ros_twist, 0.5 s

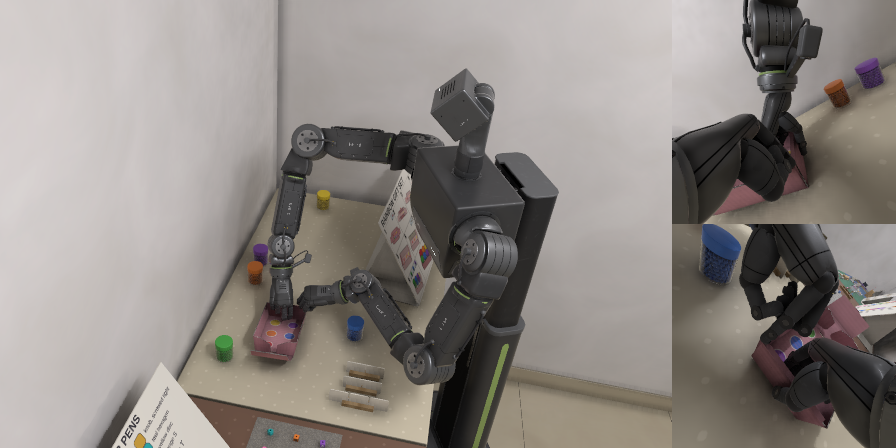R 444 -136 17, -1 -10 -99, 10 99 -10, 4, tips 12 32 103, 19 50 105, 5 47 104, -9 36 47, -18 35 43. L 394 -116 56, 33 -25 -91, -91 18 -38, 0, tips 18 -37 68, 15 -36 103, 5 -37 63, -9 -34 55, -18 -33 50. Base. Camera 696 1204 1335, -22 -78 -59, -97 23 6

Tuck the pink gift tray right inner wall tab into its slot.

right_twist: {linear: {x: 0.000, y: 0.000, z: 0.000}, angular: {x: 0.00, y: 0.00, z: 0.00}}
right_gripper: {position: 0.000}
right_thumb: {thumb_x: 0.002, thumb_y: 0.003, thumb_z: 0.000}
right_index: {index_x: 0.000, index_y: 0.000, index_z: 0.000}
right_middle: {middle_x: 0.000, middle_y: 0.000, middle_z: 0.000}
right_ring: {ring_x: 0.000, ring_y: 0.000, ring_z: 0.000}
right_little: {little_x: 0.000, little_y: 0.000, little_z: 0.000}
left_twist: {linear: {x: 0.000, y: 0.000, z: 0.000}, angular: {x: 0.00, y: 0.00, z: 0.00}}
left_gripper: {position: 0.000}
left_thumb: {thumb_x: 0.000, thumb_y: 0.000, thumb_z: 0.000}
left_index: {index_x: -0.002, index_y: -0.013, index_z: 0.001}
left_middle: {middle_x: 0.000, middle_y: 0.000, middle_z: 0.000}
left_ring: {ring_x: 0.000, ring_y: 0.000, ring_z: 0.000}
left_little: {little_x: 0.000, little_y: 0.000, little_z: 0.000}
cmd_vel: {linear: {x: 0.000, y: 0.000}, angular: {z: 0.000}}
